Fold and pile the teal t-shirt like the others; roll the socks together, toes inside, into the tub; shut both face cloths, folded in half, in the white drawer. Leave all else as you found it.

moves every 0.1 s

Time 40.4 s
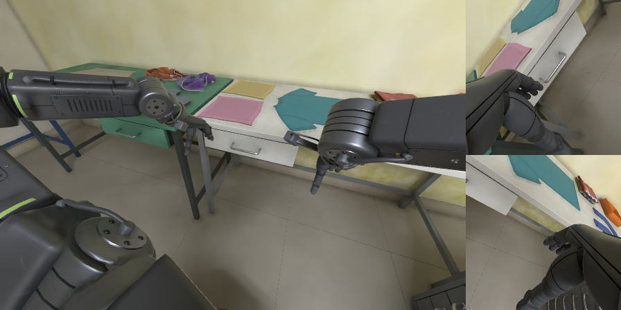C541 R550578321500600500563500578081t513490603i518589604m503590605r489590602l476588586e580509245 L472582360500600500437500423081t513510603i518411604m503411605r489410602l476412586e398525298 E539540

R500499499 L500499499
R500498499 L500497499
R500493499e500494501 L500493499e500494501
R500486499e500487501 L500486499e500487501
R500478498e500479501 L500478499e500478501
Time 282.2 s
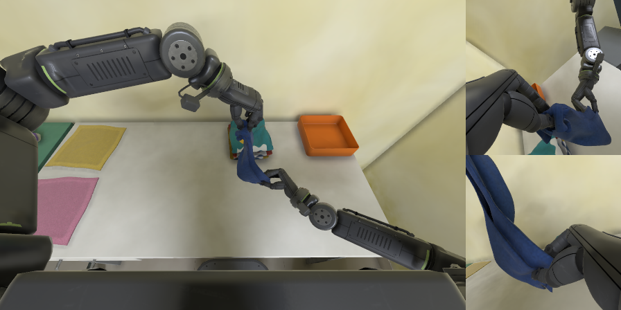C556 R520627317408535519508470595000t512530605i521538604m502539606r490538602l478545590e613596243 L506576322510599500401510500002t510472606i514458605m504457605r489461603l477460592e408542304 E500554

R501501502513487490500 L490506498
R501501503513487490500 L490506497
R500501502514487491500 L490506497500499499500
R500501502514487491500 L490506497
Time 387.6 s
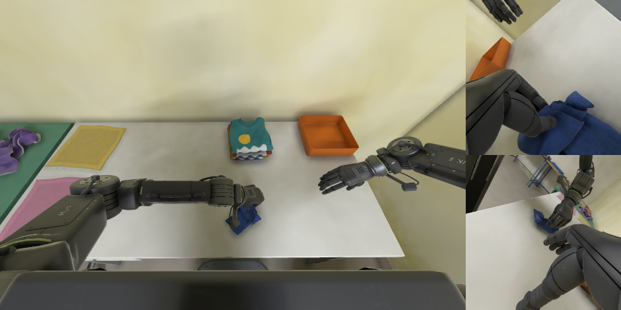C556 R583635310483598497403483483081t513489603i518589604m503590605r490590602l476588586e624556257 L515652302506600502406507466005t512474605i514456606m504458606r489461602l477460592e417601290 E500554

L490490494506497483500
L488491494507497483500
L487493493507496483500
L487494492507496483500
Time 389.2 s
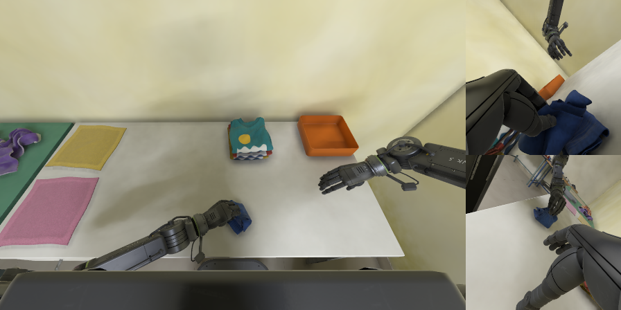C556 R583635310483599497403483483081t513489603i518589604m503590605r490590602l476588586e624556258 L501649294560573532436568465004t513473604i514456606m504457606r489461602l477460592e397613239 E500554

L494506496502498497500
L495506497
L496506497
L496506497500499499500
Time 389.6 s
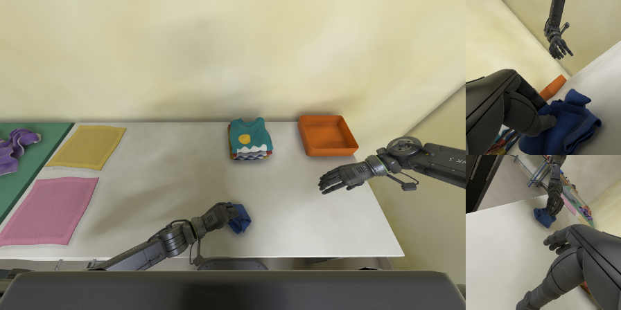C556 R583635310483599497403483483081t513489603i518589604m503590605r490590602l476588586e624556258 L499651294561571534438570465004t513473604i514456606m504457606r489461602l477460592e398614234 E500554

L497505498500499499500
L498505498
L499504499
hold
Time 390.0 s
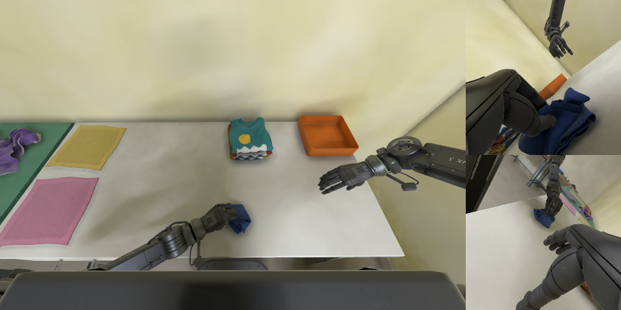C556 R583635310483599497403483483081t513489603i518589604m503590605r490590602l476588586e624556258 L499653293561571534439570465004t513473604i514456606m504457606r489461602l477460592e399614233 E500554

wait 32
L499499499
L499498499t501488496i503506498m500500498r499494501l498494501
L499498499500500501500t500501499i503494500m499489500r499486501l498484501
L499498499t500511500i503484500m499482500r499480500l499477501
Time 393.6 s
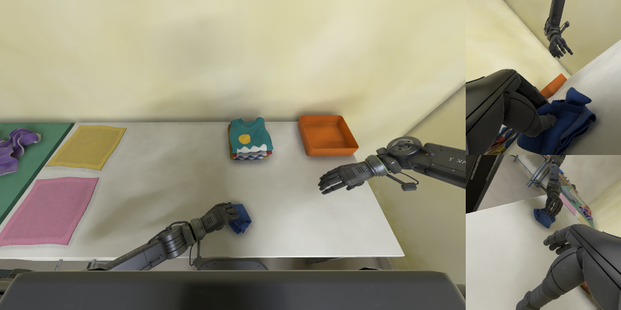C556 R583635310483599497403483483081t513489603i518589604m503590605r490590602l476588586e624556258 L499653293561571534438570465008t513473604i516452606m504451606r488453603l475451593e399614233 E500554

L499498499t499514500i502482499m500485499r500482499l501483500
L498498499499500501500t500513501i501484499m500488499r501488499
L497498498t500506500i501493499r501493499l502495499
L496498497499500501500t500501500i500499500m500497500
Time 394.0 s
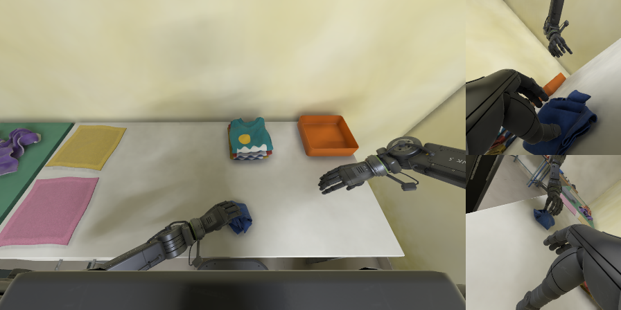C556 R583635310483599497403483483081t513489603i518589604m503590605r490590602l476588586e624556258 L498652293560572534437569464037t513486604i518436605m503437605r489437602l476437592e398614233 E500554

L494498496499500501500l501497499
L491498494499500502500
L490499494499500502500
L489498493499500503500
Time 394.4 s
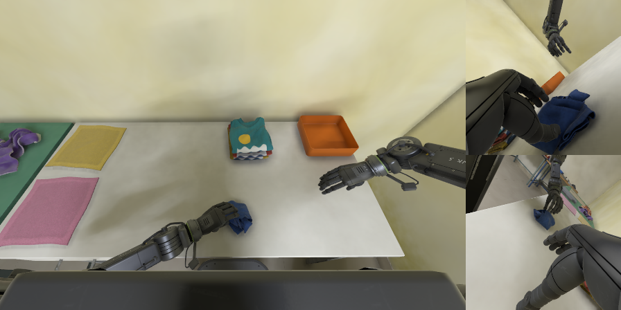C556 R583635310483599497403483483081t513489603i518589604m503590605r490590602l476588586e624556258 L496652292559574533436567463036t513485604i518437605m503436605r489436602l477435592e396612233 E500554

L489496492498500504500
L489494491497500505500
L488493493496500506500
L486491495496500506500
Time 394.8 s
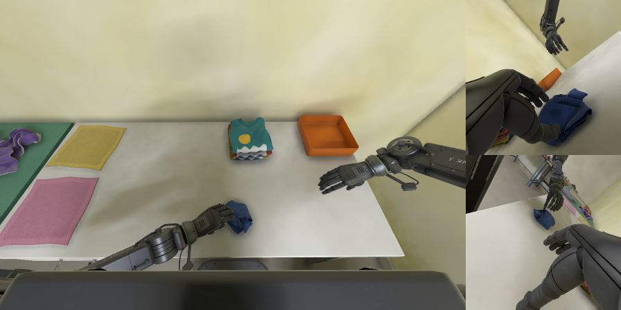C556 R583635310483599497403483483081t513489603i518589604m503590605r490590602l476588586e624556258 L492650289554578530432562461036t513485604i518437605m503436605r489436602l477435592e392608233 E500554

L481487500496500507500
L477483505496499507500
L472479512496499507500
L469476516496498507500
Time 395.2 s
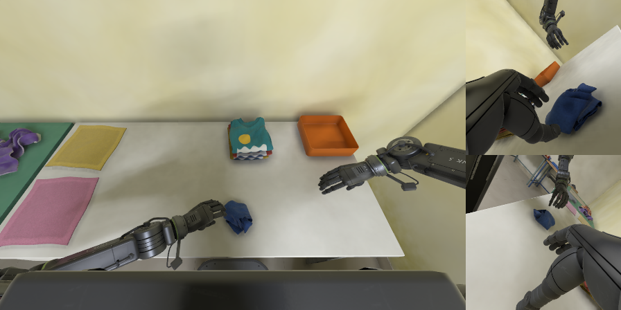C556 R583635310483599497403483483081t513489603i518589604m503590605r490590602l476588586e624556258 L485645291547584527428555458036t513485604i518437605m503436605r489436602l477435592e384600238 E500554

L467475519496498507500
L466475519496497507500
L466476519496497507500
L466478519496496507500
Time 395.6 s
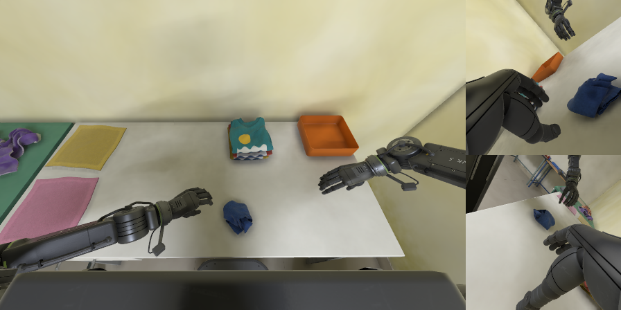C556 R583635310483599497403483483081t513489603i518589604m503590605r490590602l476588586e624556258 L473637298540589524425546453036t513485604i518437605m503436605r489436602l477435592e376586245 E500554

L465480520496494507500
L465480520495492507500
L464481521495491507500
L466483520495491507500
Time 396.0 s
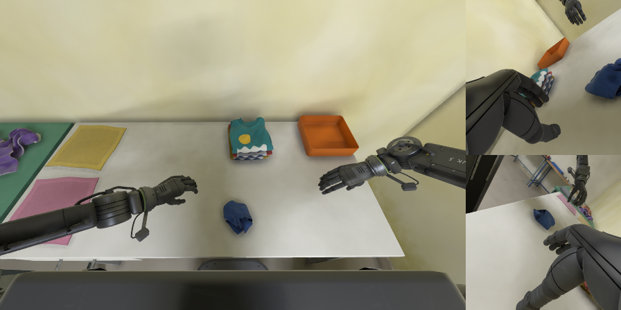C556 R583635310483599497403483483081t513489603i518589604m503590605r490590602l476588586e624556258 L463632304531592522426538445036t513485604i518437605m503436605r489436602l477435592e371573248 E500554

L475488514497493504500
hold
hold
hold
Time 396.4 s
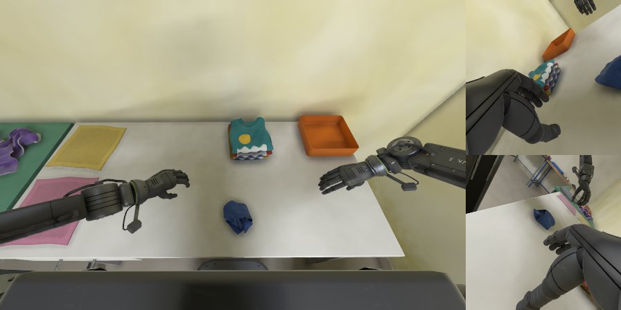C556 R583635310483599497403483483081t513489603i518589604m503590605r490590602l476588586e624556258 L457629307527594521428534440036t513485604i518437605m503436605r489436602l477435592e370567247 E500554

hold
L500499499
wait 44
R493500498500499500500t500507501i500494501m500495500r500495500l501497502
R486501496501498499500
R478502494501496499500m500495500r500495500
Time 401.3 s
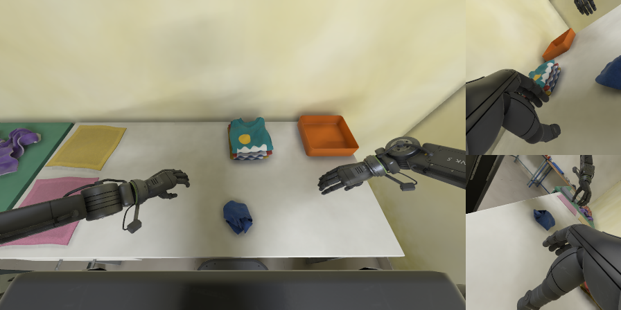C556 R582635310483599497403483482078t513494604i518584605m503586605r490586602l477586587e624556258 L457629307527594521428534440036t513485604i518437605m503436605r489436602l477435592e370567247 E500554

R473502492501496499500t500504501i500497501m500499500r500497500l500497502e499504502
R468503491500495498500t500500501i500499500m500498500e498505505
R464503490500495498500m500498500
R460502490501494498500t500499500
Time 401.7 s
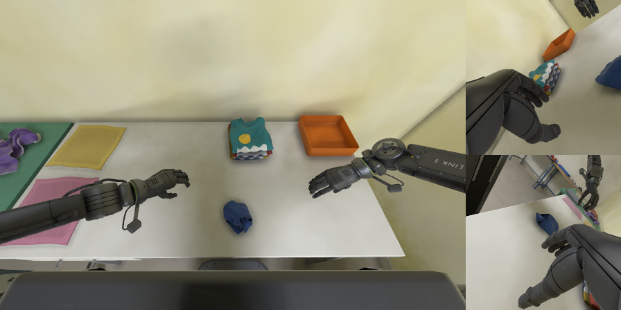C556 R572636307486599496404485477074t513496605i518582605m503584605r490583602l477583588e624557259 L457628307527594521428534440036t513485604i518437605m503436605r489436602l477435592e370567247 E500554

R457502489501494498500i500501500
R454501487501493498500
R450500486501493497500
R447498486501492497500
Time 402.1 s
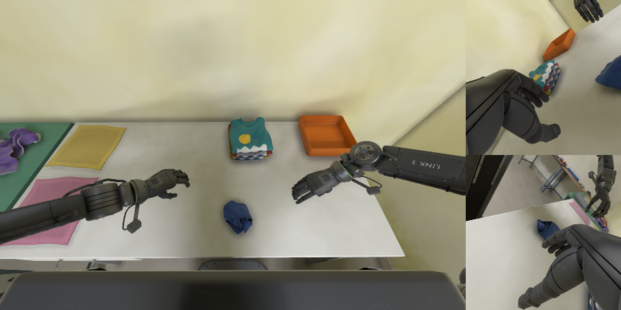C556 R558637304489599496405488470074t513496605i518583605m503583605r490583602l476583588e622558265 L457628307527594521428534440036t513485604i518437605m503436605r489436602l477435592e370567247 E500554

R444497486501492497500e484496535
R441494485501493498500
R440493484501493498500
R439492484502493498500
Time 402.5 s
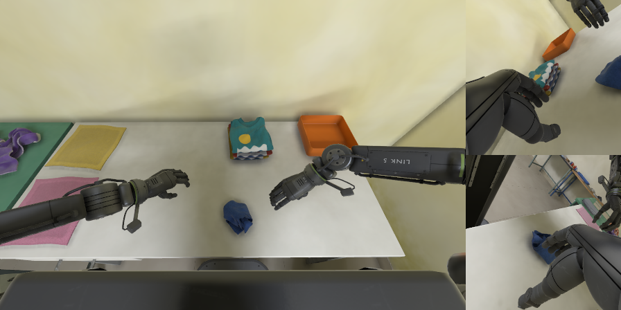C556 R539636299493600497408492462074t513496605i518583605m503583605r490583602l476583588e615556277 L457628307527594521428534440036t513485604i518437605m503436605r489436602l477435592e370567247 E500554

R441493484502493497500
R444496485502494497500
R448500486501494498500
R454506489501495498500
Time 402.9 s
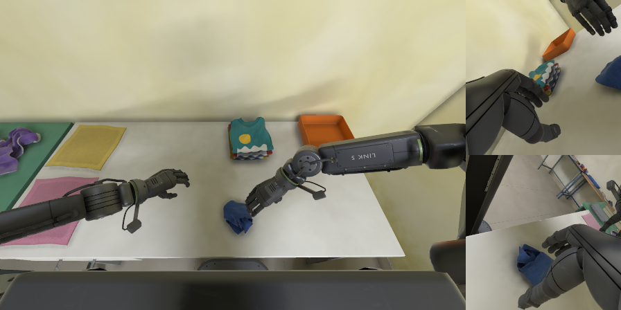C556 R520634295497600498411497455074t513496605i518583605m503583605r490583602l476583588e603554293 L457628307527594521428534440036t513485604i518437605m503436605r489436602l477435592e370567247 E500554

R460512491501495498500
R467517493502495498500
R474521495502496499500e463509522
R481522497501497500500
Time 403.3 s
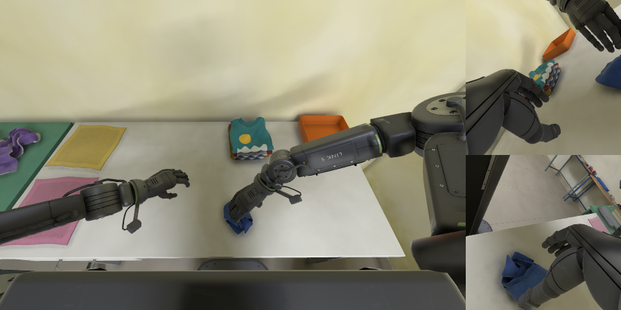C556 R509639292500600499414500450074t513496605i518583605m503583605r490583602l476583588e590556303 L457628307527594521428534440036t513485604i518437605m503436605r489436602l477435592e370567247 E500554

R487522498
R493516498
R497508499501500500500
hold
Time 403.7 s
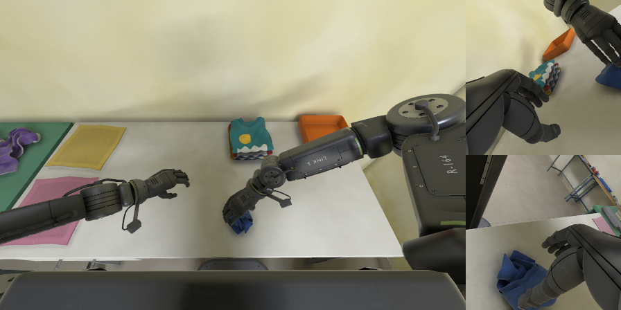C556 R505645292500600499414500449074t513496605i518583605m503583605r490583602l476583588e584559305 L457628307527594521428534440036t513485604i518437605m503436605r489436602l477435592e370567247 E500554

hold
hold
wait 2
R502500499
R503500499
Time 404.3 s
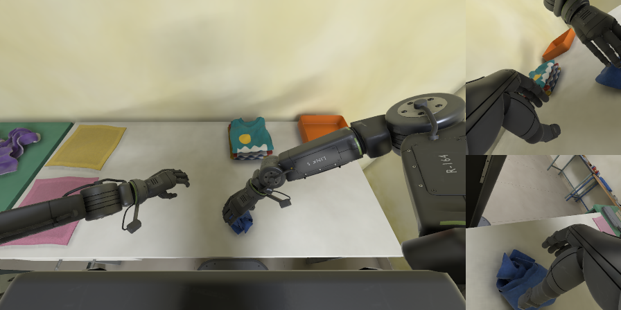C556 R505645292500600500414500449074t513496605i518583605m503583605r490583602l476583588e584559305 L457628307527594521428534440036t513485604i518437605m503436605r489436602l477435592e370567247 E500554

hold
hold
hold
hold
R500504499
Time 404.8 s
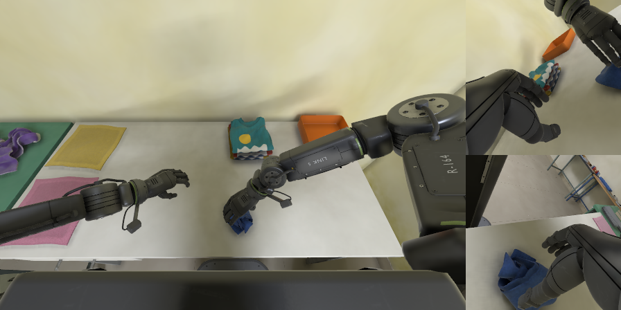C556 R505645292500600500414500449074t513496605i518583605m503583605r490583602l476583588e585559305 L457628307527594521428534440036t513485604i518437605m503436605r489436602l477435592e370567247 E500554

R500508499
R500511499
R501511499
R501511499
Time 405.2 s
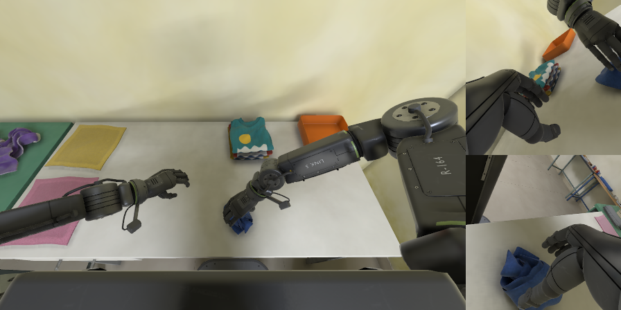C556 R505649292500600500414500449074t513496605i518583605m503583605r490583602l476583588e584561305 L457628307527594521428534440036t513485604i518437605m503436605r489436602l477435592e370567247 E500554

R501512498
R500512498
R500512499
R500512499
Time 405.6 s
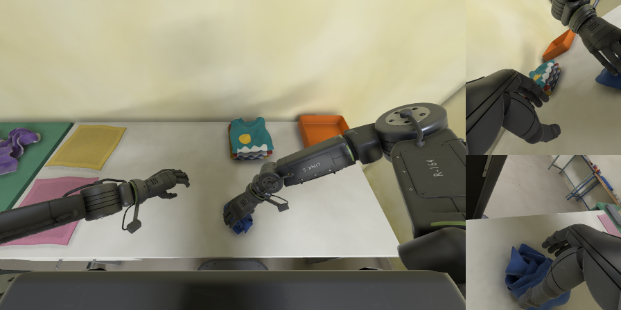C556 R505653292500600500414500449074t513496605i518583605m503583605r490583602l476583588e583564305 L457628307527594521428534440036t513485604i518437605m503436605r489436602l477435592e370567247 E500554

R500512499
R500511499
R501511499
R501511499
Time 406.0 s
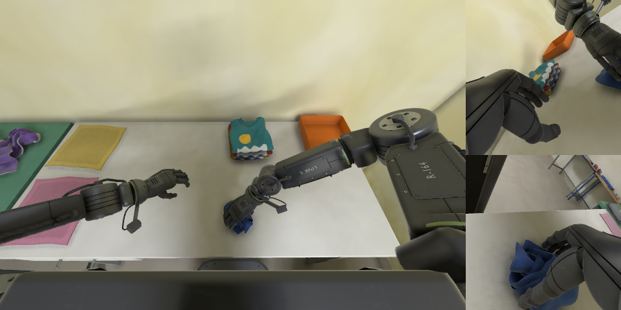C556 R505657292500600500414500449074t513496605i518583605m503583605r490583602l476583588e582567305 L457628307527594521428534440036t513485604i518437605m503436605r489436602l477435592e370567247 E500554

R501511499
R500508499
hold
R500501499
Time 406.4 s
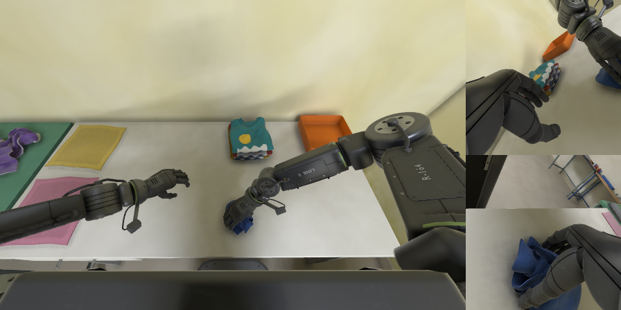C556 R505659292500600500414500449075t513496605i518583605m503583605r490583602l476583588e581569305 L457628307527594521428534440036t513485604i518437605m503436605r489436602l477435592e370567247 E500554

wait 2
R501500499t500502500i500497500m500496500r500496500l500498501
Rt500508500i500491500m500491500r500491500l500494503
Rt500511500i500488500m500488500r500488500l500491503
Rt500510500i500488500m500488500r500488500l500490502
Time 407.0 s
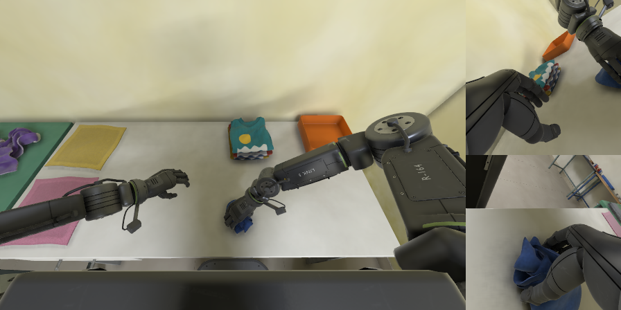C556 R505659292500600500414500449057t513504605i518573605m504574605r490573602l477576591e581569305 L457628307527594521428534440036t513485604i518437605m503436605r489436602l477435592e370567247 E500554

Rt500510499i500488500m500488500r500488500l500489501
Rt500510500i500488500m500488500r500488500l500487500
Rt500510500i500488500m500488500r500488500l500488500
Rt500511500i500495500m500490500r500493500l500490500
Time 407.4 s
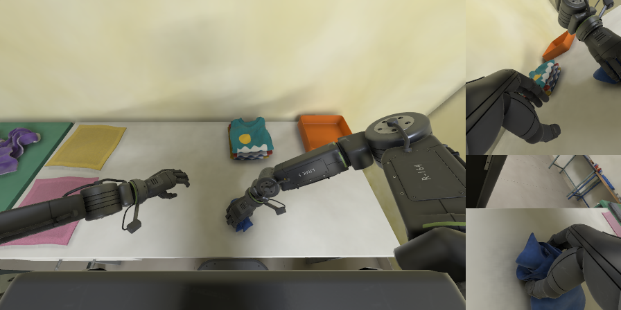C556 R505659292500600500414500449033t513514605i518559606m504560605r490559602l476561592e581569305 L457628307527594521428534440036t513485604i518437605m503436605r489436602l477435592e370567247 E500554

Rt500510500i500494500m500495500r500495500
Rt500500499i500497500m500499500r500494500l501495500
Rt500504499i500493499m500498500r500492500l501493500
Rt501509498i500491498m500495499r500492500l500493500
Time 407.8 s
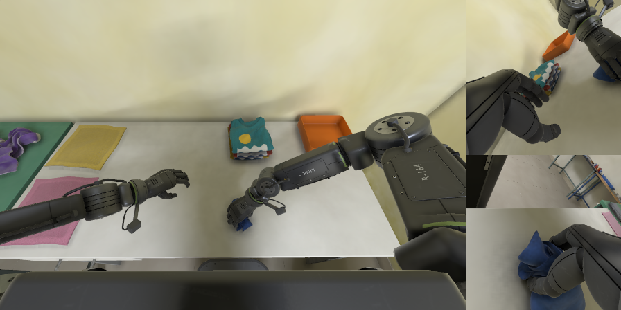C556 R505659292500600500414500449024t513519604i518554605m504556605r490552602l477554592e581569305 L457628307527594521428534440036t513485604i518437605m503436605r489436602l477435592e370567247 E500554

Rt501512498i500491498l500495500
Rt501510498m500496499
Rt500509498i499494499m500496499r500497500l500498500
Rl500497500
Rt500507499r500497500
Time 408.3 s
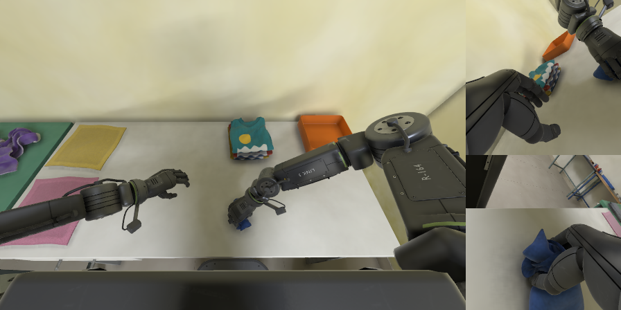C556 R505659292500600500414500449013t512525604i517550605m504551604r490548603l476549592e581569305 L457628307527594521428534440036t513485604i518437605m503436605r489436602l477435592e370567247 E500554

Rt501505499i500495499m500497500r500497500l500497500
Rt501503499i500496499m500498500
Rt501502499i500497499r500497499
Rt500502500l501499500
Rt500502500i500498500
Rt500502500m500499500r500499500
hold
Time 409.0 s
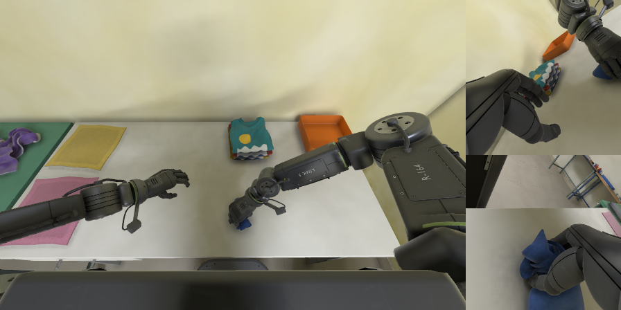C556 R505659292500600500414500449016t512522604i517550606m503550605r489544602l477545592e581569305 L457628307527594521428534440036t513485604i518437605m503436605r489436602l477435592e370567247 E500554

Rl500499500
Rr500499500
hold
Rt500502500
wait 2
Rm500498500r500499500
Rl500499500e510515491
Re519530481
Rr500498499e524543472
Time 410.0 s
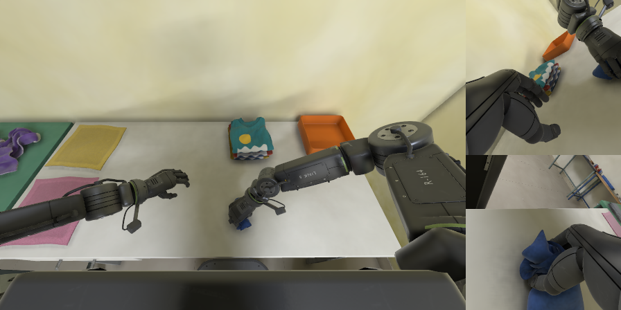C556 R505659292500600500414500449016t512521605i517550606m503549606r489544603l477545592e584573303 L457628307527594521428534440036t513485604i518437605m503436605r489436602l477435592e371567247 E500554

R501500499500500500500i500497499e522545469
Rt500504499e518546466
Re513545465
Re509544463
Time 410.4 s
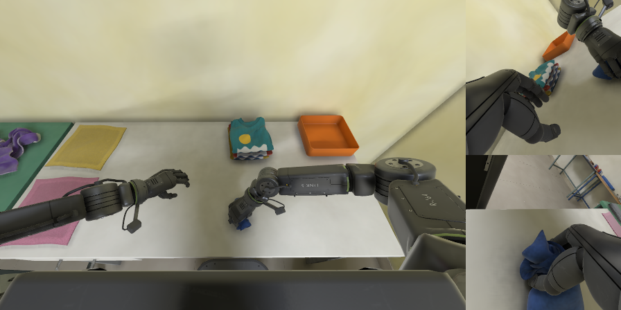C556 R505659292500600500414500448015t512521605i518549606m503549606r489543602l477544592e590588292 L457628307527594521428534440036t513485604i518437605m503436605r489436602l477435592e370567247 E500554

Re505543463
Re500542462
R502495499e499532469
R502487500t500503500e501516482
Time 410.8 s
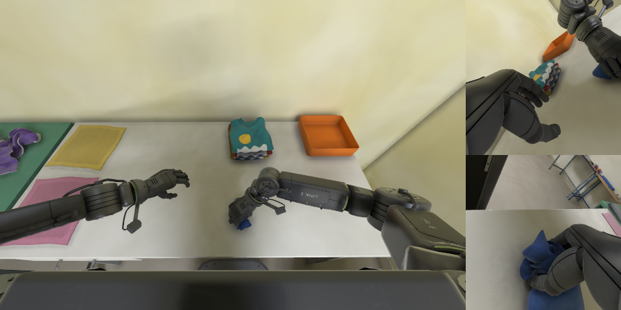C556 R505659292500600500414500449015t512521604i518549606m503549606r489543602l477544592e591601280 L457628307527594521428534440036t513485604i518437605m503436605r489436602l477435592e370567247 E500554

R503479501501501500500
R503475501500502500500
R503474502500503500500
R504474503500504500500
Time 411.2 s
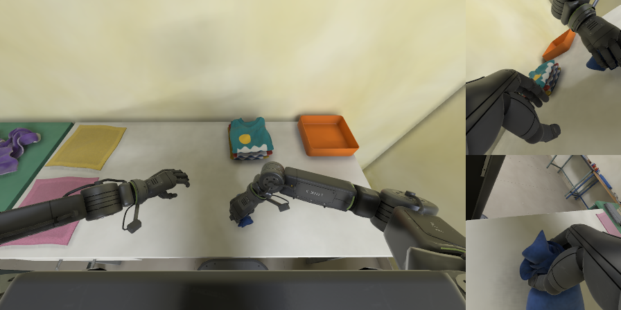C556 R506651293500600500413500451016t512521605i518549606m503549606r489543602l477544592e593601279 L457628307527594521428534440036t513485604i518437605m503436605r489436602l477435592e370567247 E500554

R505475503500505500500
R507477504500506500500l500499500
R510478506500507500500
R514479507500508501500
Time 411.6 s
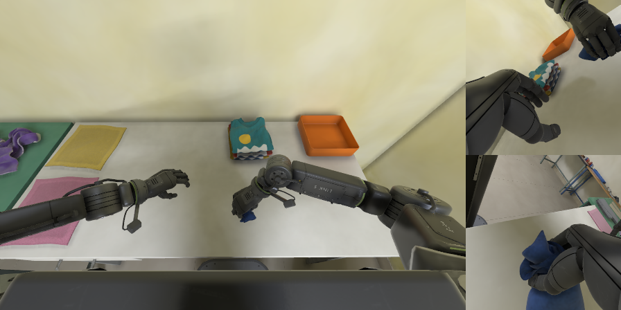C556 R508644295500600500410500457016t512521605i518549606m503549606r489543602l476544592e596598279 L457628307527594521428534440036t513485604i518437605m503436605r489436602l477435592e370567247 E500554

R519479510500511501500
R524480513499513501500
R529480516499516501500
R533481518500518501500
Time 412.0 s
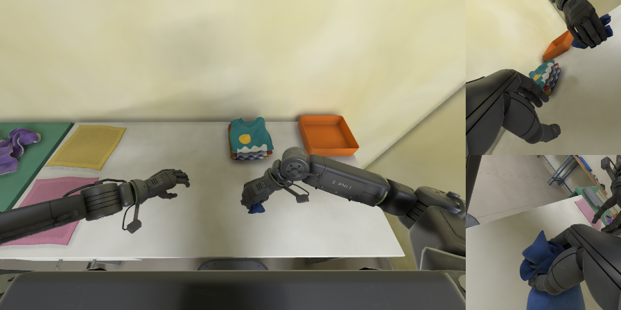C556 R516637299499600499404499471016t512521605i518549606m503549606r489543602l476543592e603593276 L457628307527594521428534440036t513485604i518437605m503436605r489436602l477435592e370567247 E500554

R537481520500519501500
R539483522500520501500
R541484523500521501500
R541486524500521501500
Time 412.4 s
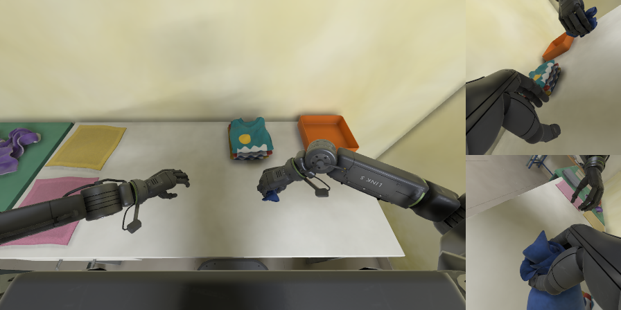C556 R528631307498600500400498494015t512521605i518549605m503549606r489543602l476543592e612585269 L457628307527594521428534440036t513485604i518437605m503436605r489436602l477435592e370567247 E500554

R540488524500521501500
R538490524500520501500
R538492525500520501500
R538492526501520501500
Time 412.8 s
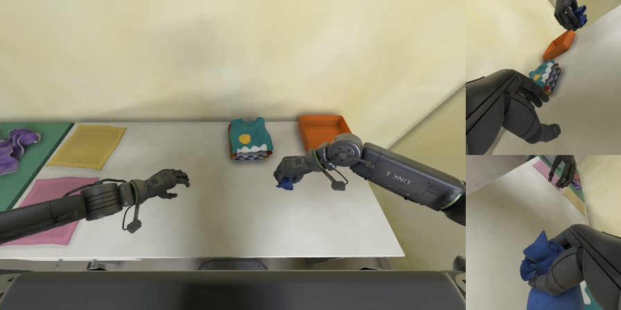C556 R541628315496600500401496517015t512521605i518549605m503549606r489543602l476543592e618579263 L457628307527594521428534440036t513485604i518437605m503436605r489436602l477435592e370567247 E500554

R538493528501520501500
R539493529501520501500
R540493530500520501500
R540493531501521501500
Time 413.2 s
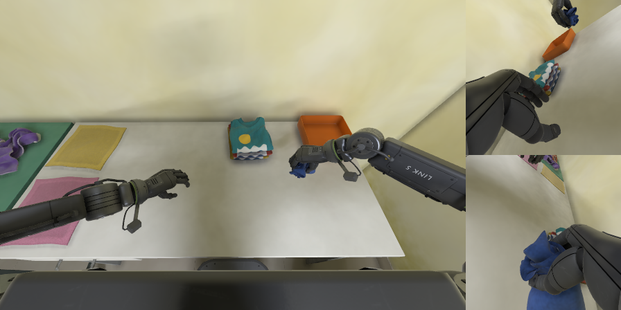C556 R554626325495600501408495539015t512521605i518549605m503549606r489542602l476543592e621574258 L457628307527594521428534440036t513485604i518437605m503436605r489436602l477435592e370567247 E500554

R540494532501521500500
R539495533501521500500
R538495533501521500500
R536496533501521500500
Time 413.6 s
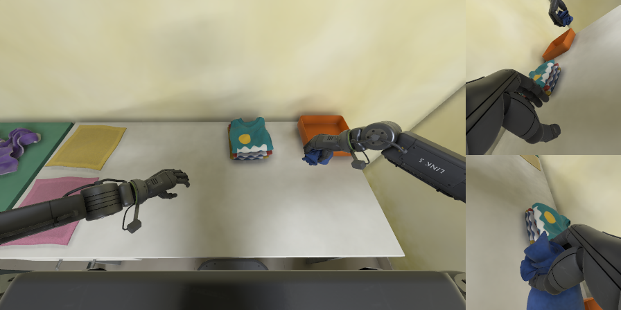C556 R567624336495600503420494559015t512521605i518548605m503549606r489542602l476543592e622571257 L457628307527594521428534440036t513485604i518437605m503436605r489436602l477435592e370567247 E500554

R534497533501520500500
R532497532501520500500
R530498532501519500500
R527499532501519500500t501504500
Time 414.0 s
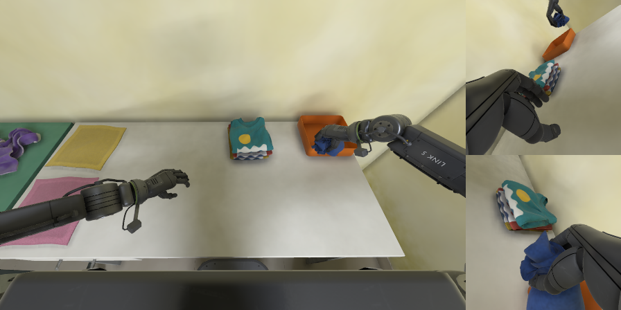C556 R577624347495600505435493576015t512521605i518548605m503549606r489542602l476543592e621572259 L457628307527594521428534440036t513485604i518437605m503436605r489436602l477435592e370567247 E500554

R525500533501519500500
R524501533501520500500i500498500m500498500
R523502533501520500500t501504499i500497500r500499500
R522503534501520500500r500498500l500499500e487516518
